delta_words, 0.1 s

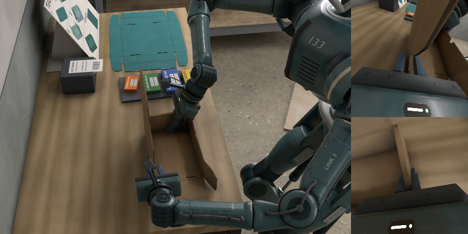R -32 952 1093, -49 87 -7, -16 -1 99, 9. L -73 925 884, -16 32 93, 98 0 17, 21. Base. Camera 970, -1 64 77, 100 2 0

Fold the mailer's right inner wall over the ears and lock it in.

R down 6 near 1 ccw 1 close 9 L right 4 down 2 near 8 tipnear 1 open 17 B500500500
